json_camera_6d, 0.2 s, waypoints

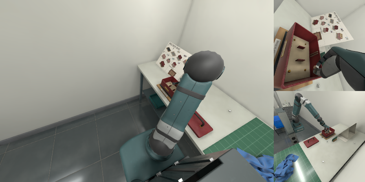R 404 -33 828, 21 66 72, 30 -75 60, 3, tips 15 35 124, 15 60 125, 7 45 63. Base. Head -23 49. Camera 712, 0 -65 -76
{"arm": {"position": [0.404, -0.033, 0.828], "rotation": [-0.931, -0.087, 0.354, 0.297, -0.745, 0.597], "gripper": 0.003, "thumb": [0.015, 0.035, 0.124], "index": [0.015, 0.060, 0.125], "middle": [0.007, 0.045, 0.063]}, "base": [0.000, 0.000, 0.000], "head": [-0.397, 0.859]}

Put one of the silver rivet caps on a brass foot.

{"arm": {"position": [0.404, -0.029, 0.833], "rotation": [-0.931, -0.088, 0.355, 0.298, -0.745, 0.596], "gripper": 0.000, "thumb": [0.016, 0.046, 0.121], "index": [0.018, 0.051, 0.122], "middle": [0.007, 0.045, 0.063]}, "base": [0.000, 0.000, 0.000], "head": [-0.397, 0.859]}
